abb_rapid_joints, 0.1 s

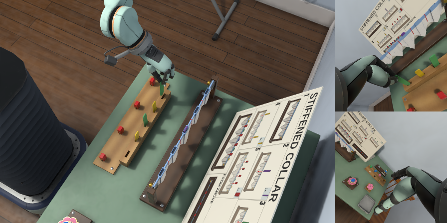R joints 156 93 -115 111 -105 90 -161, 468 -286 383, 0 0 -100, 100 0 0, 81, tips 13 -10 103, 18 89 104, 3 90 105. L joints 70 72 -58 114 72 -84 95, 567 251 112, 9 0 -100, -99 -11 -9, 0, tips 13 -32 104, 15 -43 105, 5 -37 58. Torso joints 204. Camera 819 -183 904, -22 40 -89, 88 48 0
T_ROB_R: MoveAbsJ [156.2,92.9,-114.8,111.3,-105.0,89.5,-161.2], vmax, fine, tool0;
T_ROB_R: g_MoveTo 80.6;
T_ROB_R: Set_thumb [12.6,-10.3,103.3];
T_ROB_R: Set_index [17.8,89.0,104.3];
T_ROB_R: Set_middle [3.4,89.6,105.3];
T_ROB_L: MoveAbsJ [69.9,72.2,-58.4,113.5,71.9,-83.6,94.7], vmax, fine, tool0;
T_ROB_L: g_MoveTo 0.0;
T_ROB_L: Set_thumb [12.8,-32.4,104.1];
T_ROB_L: Set_index [15.1,-42.7,105.4];
T_ROB_L: Set_middle [5.3,-36.6,57.8];
Set_torso [204.5];

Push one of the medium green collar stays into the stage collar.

T_ROB_L: MoveAbsJ [71.3,72.8,-57.8,113.7,74.3,-84.9,94.4], vmax, fine, tool0;
T_ROB_L: Set_thumb [13.7,-40.4,101.4];
T_ROB_L: Set_index [15.9,-34.7,102.4];
T_ROB_L: Set_middle [5.3,-36.6,56.5];
